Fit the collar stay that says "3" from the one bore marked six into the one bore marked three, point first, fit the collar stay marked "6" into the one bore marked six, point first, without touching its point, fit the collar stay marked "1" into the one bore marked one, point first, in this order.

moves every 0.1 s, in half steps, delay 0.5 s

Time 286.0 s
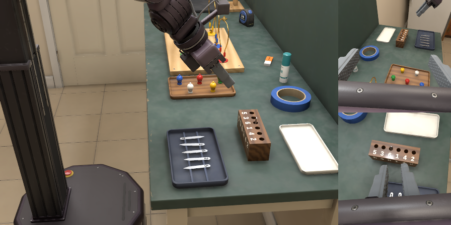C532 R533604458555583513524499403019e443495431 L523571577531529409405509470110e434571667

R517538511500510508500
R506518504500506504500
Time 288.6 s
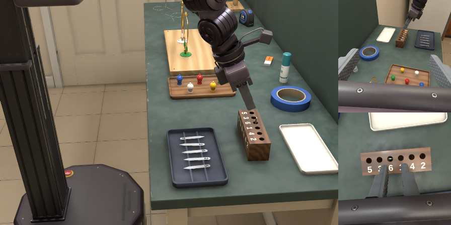C532 R546621462540592501502500400019e464508440 L523571577531529409405509470110e437579668

Re494518502 Le516520499
Re498514504 Le514516499
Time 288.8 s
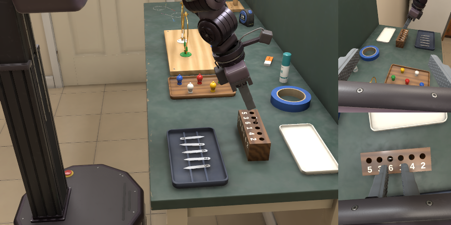C532 R546621462540592501503500400019e462510439 L523571577531529409405509470110e439582668

R498500502
Re504506504 Le506506498
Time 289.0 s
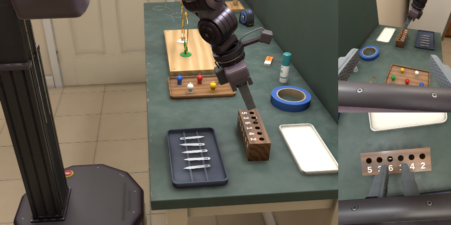C532 R546621462540592501503500400019e460513439 L523571577531529409405509470110e441585668

hold
hold
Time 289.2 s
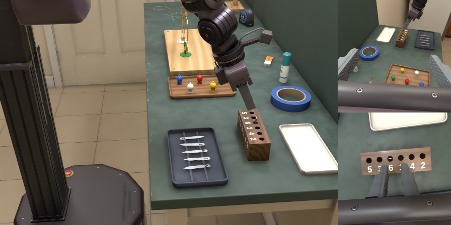C532 R546621462540592501503500400019e459515439 L523571577531529409405509470110e442588668

hold
hold
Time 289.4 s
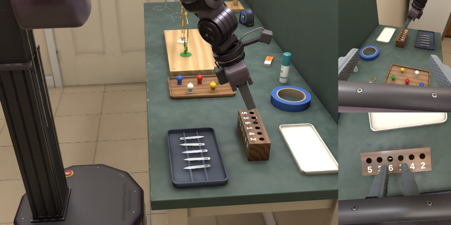C532 R546621462540592501503500400019e458516439 L523571577531529409405509470110e443589668

R502510502
R506522506
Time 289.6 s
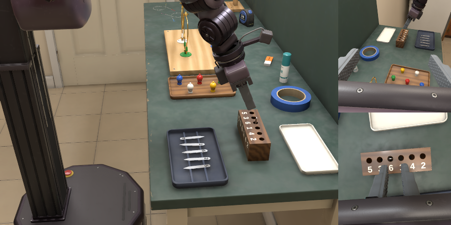C532 R546621462540592501503500400019e458516439 L523571577531529409405509470110e444589668

R511536511
R515542511 L498500500
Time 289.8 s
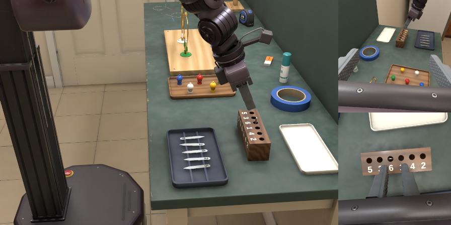C532 R546621463540592501503500400019e458516439 L523571577531529409405509470110e444589668

R514536509
R510526505
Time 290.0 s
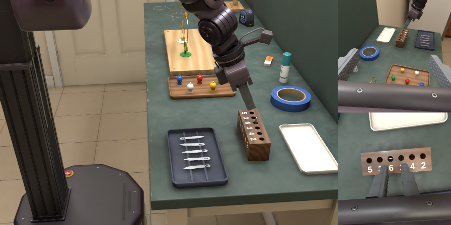C532 R546622463540592501503500400019e459517439 L523571577531529409405509470110e444589668

R506518502
R504514500
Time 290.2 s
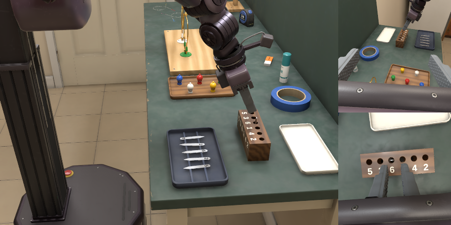C532 R547626464540592501503500400019e462518441 L523571577531529409405509470110e444589668

R502508500
hold
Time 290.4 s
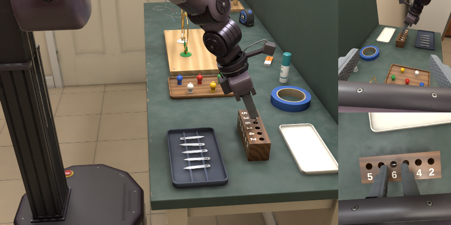C532 R549630465540592501503500400019e466520442 L523571577531529409405509470110e444589668

hold
R496498500500500500487
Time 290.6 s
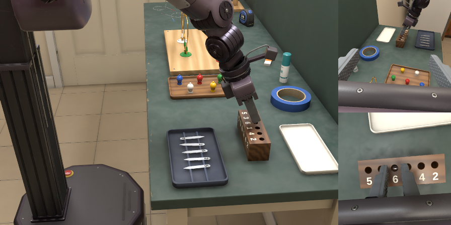C532 R550633465540592501503500400019e468521443 L523571577531529409405509470110e444589668

R496498500
hold
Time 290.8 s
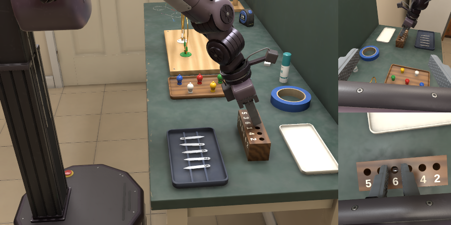C532 R551634465540592501503500400019e468522443 L523571577531529409405509470110e444589668

hold
hold
hold
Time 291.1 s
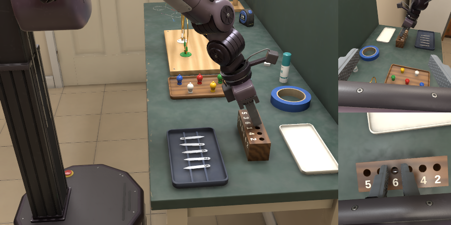C532 R551634465540592501503500400019e468522443 L523571577531529409405509470110e444589668

R498498502500500500497
hold
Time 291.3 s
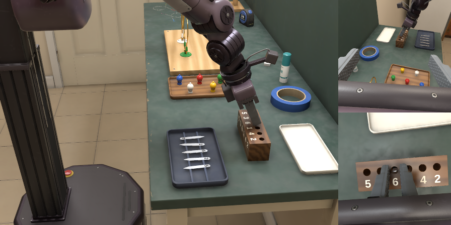C532 R551634465540592501503500400008e468522443 L523571577531529409405509470110e444589668

R498498500
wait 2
R498484500
R498470500
R498454502
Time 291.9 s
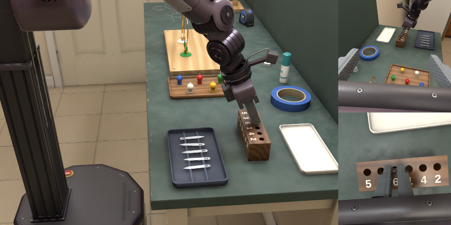C532 R551634465540592501503500400008e468522443 L523571577531529409405509470110e444589668

R498442504
R497446514
R497458524
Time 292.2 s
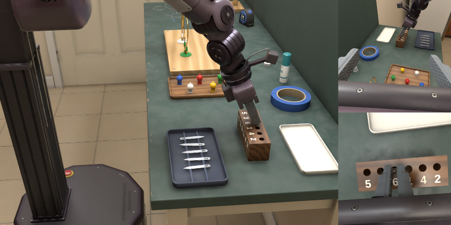C532 R551633465540592501503500400008e468521443 L523571577531529409405509470110e444589668

R497482526
R499502524
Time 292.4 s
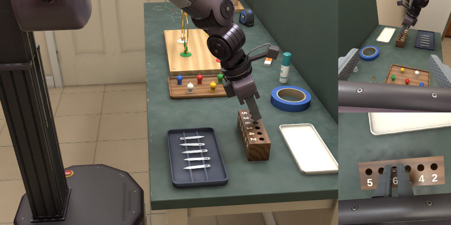C532 R551628465540592501503500400008e466519443 L523571577531529409405509470110e444589668

R497506514
R498500504
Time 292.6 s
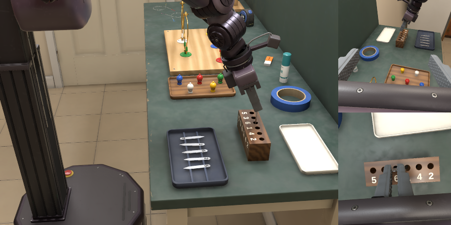C532 R551622466540592501503500400008e464516443 L523571577531529409405509470110e444589668

hold
hold
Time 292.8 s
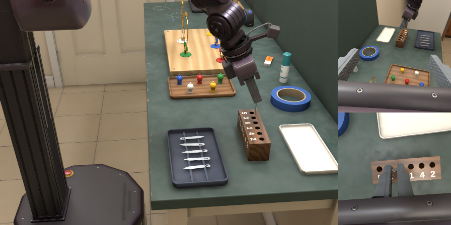C532 R551620469540592501503500400008e464515444 L523571577531529409405509470110e444589668

R498508500
R500518500500498498500
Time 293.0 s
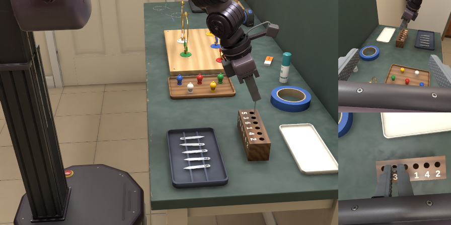C532 R551621471540592501503500400008e465515445 L523571577531529409405509470110e444589668

R500524500
R498526500
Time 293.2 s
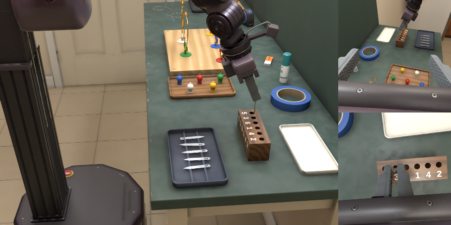C532 R551621471540592501503500400008e465515444 L523571577531529409405509470110e444589668

R496534500
R498538500
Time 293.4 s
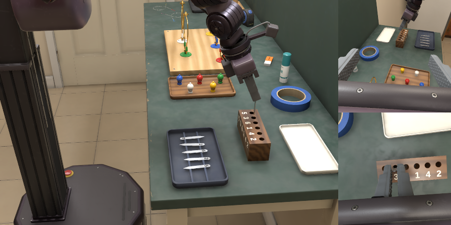C532 R551621471540592501503500400008e465515445 L523571577531529409405509470110e444589668

R498534500
R498522500500500500504
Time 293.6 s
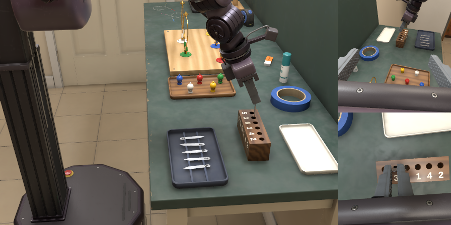C532 R551624471540591501503500400008e466517444 L523571577531529409405509470110e444589668

R498510500
hold
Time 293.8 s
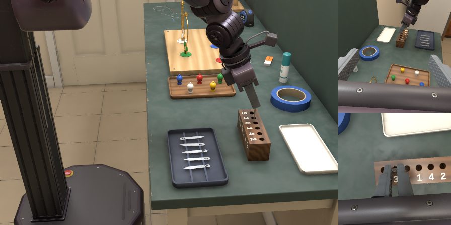C532 R551628471540591501503500400008e468518445 L523571577531529409405509470110e444589668

hold
hold
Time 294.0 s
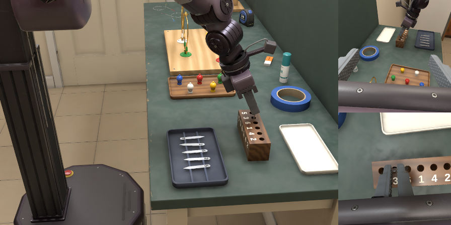C532 R551632471540592501503500400008e470520445 L523571577531529409405509470110e444589668

hold
R494486500500500502500
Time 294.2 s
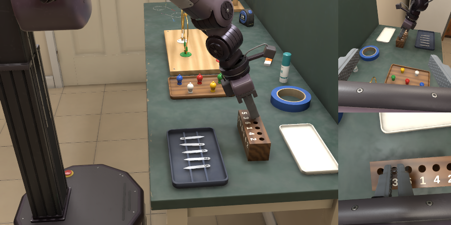C532 R551634471540592501503500400010e470521445 L523571577531529409405509470110e444589668

R488472499498500506504
R474464491497498514500
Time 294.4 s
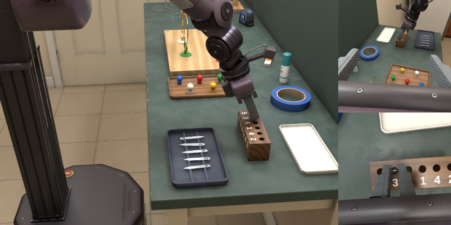C532 R551634471540591501503500400012e470521445 L523571577531529409405509470110e444589668

R457466480499498524500
R440482465498498530500
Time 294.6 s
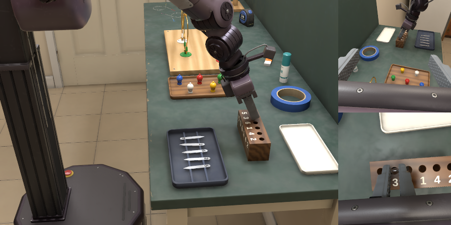C532 R551634471540592501503500400012e470521445 L523571577531529409405509470110e444589668

R429502452496496534500
R427516446498496536500
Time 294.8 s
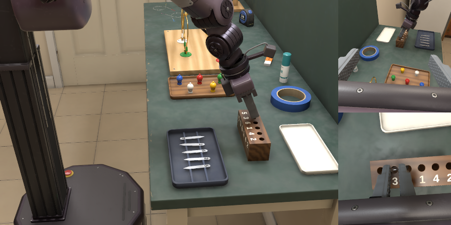C532 R550631470538592501503499400012e469519445 L523571577531529409405509470110e444589668

R429524448498496536500
R435534454498496534500
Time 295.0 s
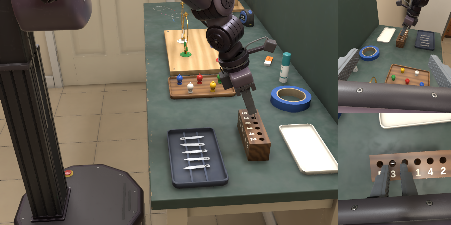C532 R546627468530595501504499400016e467516445 L523571577531529409405509470110e444589668

R444540463498496530500
R461534474499498522500
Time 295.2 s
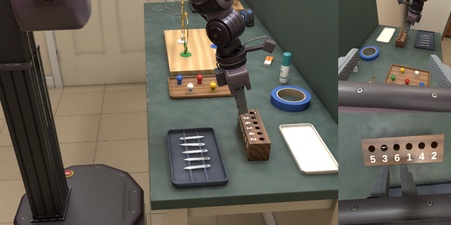C532 R538627463518598500506499400016e466514445 L523571577531529409405509470110e444589668

R475524485497498514500
R486512493
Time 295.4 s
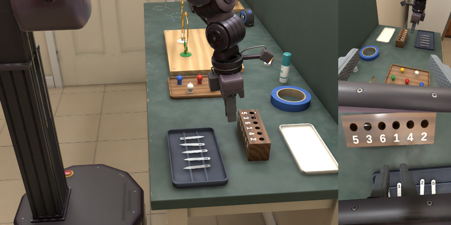C532 R530630457505600500508499400016e466515446 L523571577531529409405509470110e444589668

R496502498500500502500
hold
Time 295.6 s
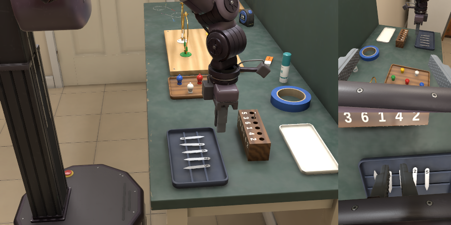C532 R524635453493600499509500400016e469516447 L523571577531529409405509470110e444589668

R498498502
hold
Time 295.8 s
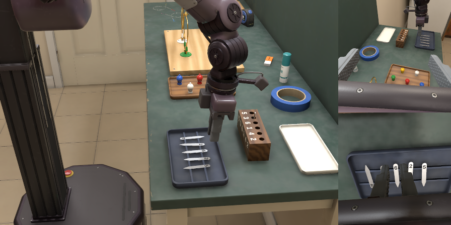C532 R521638451487599498510500401016e472518449 L523571577531529409405509470110e444589668

hold
R496506502
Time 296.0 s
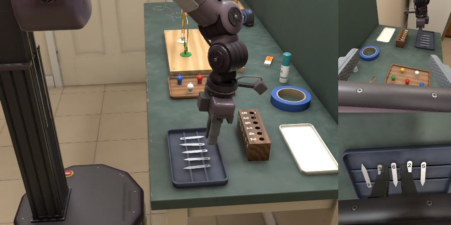C532 R521638451486599498510500401016e472518449 L523571577531529409405509470110e444589668

R492516504
R490524503
R490526501
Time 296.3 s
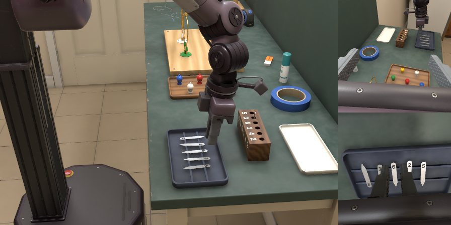C532 R521638451486599498510500401016e472518449 L523571577531529409405509470110e444589668

R492520500
R496514500
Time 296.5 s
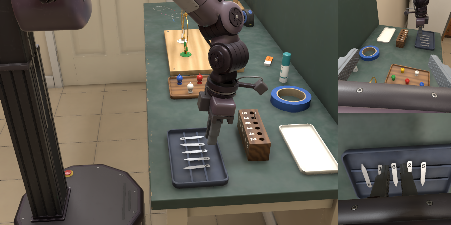C532 R521639451486599498510500401016e473518449 L523571577531529409405509470110e444589668

R496512500
R498510500
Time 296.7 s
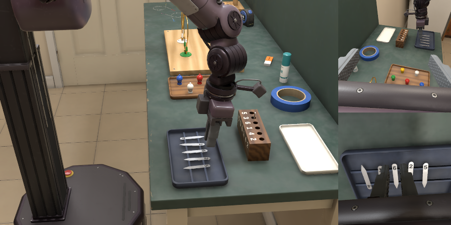C532 R520642451486599498510500401016e473520449 L523571577531529409405509470110e444589668

R498504502
R498500502
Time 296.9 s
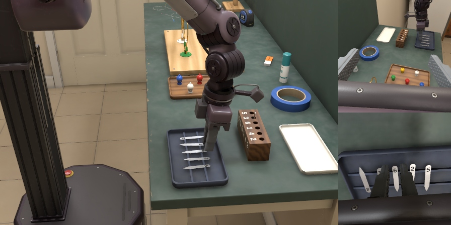C532 R519644451486599498510500401016e474521448 L523571577531529409405509470110e444589668

hold
R498498500500500500491
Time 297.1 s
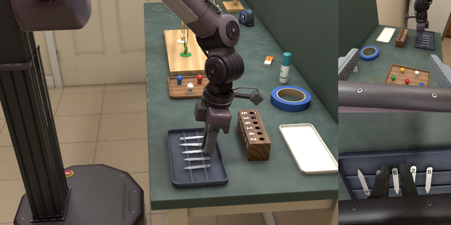C532 R519646451486599498510500401016e474522448 L523571577531529409405509470110e444589668

hold
hold
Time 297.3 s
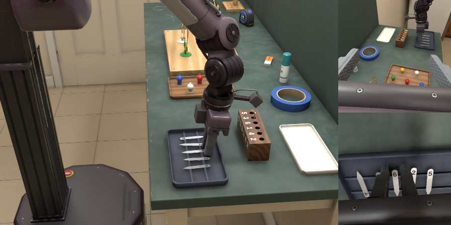C532 R519647451486599498510500401016e475522448 L523571577531529409405509470110e444589668

hold
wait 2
R498498500500500498497
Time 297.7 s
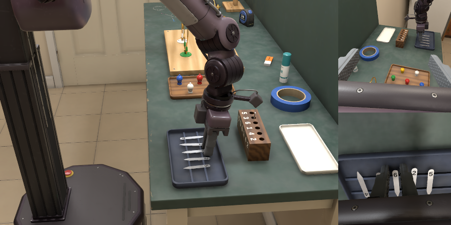C532 R519647451486599498510500401016e475522449 L523571577531529409405509470110e444589668

R498498500500500498504
hold
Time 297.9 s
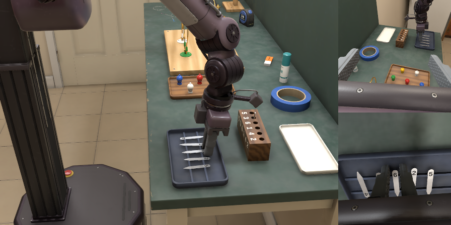C532 R519647451486599498510500401008e475522449 L523571577531529409405509470110e444589668

hold
hold
hold
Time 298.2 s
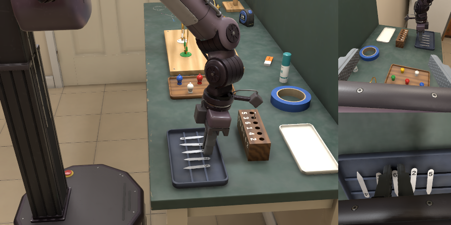C532 R519647451486599498510500401008e474522448 L523571577531529409405509470110e444589668

hold
R498486502500500494500
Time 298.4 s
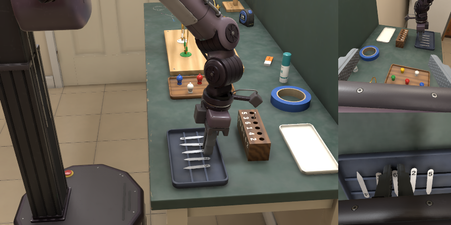C532 R519647451487599498510500401008e474522448 L523571577531529409405509470110e444589668

R498470502501500486500
R502456502501500476500
R508452504500500468500
R514458509500500464500e428494456
R517466511502502462500e430506456
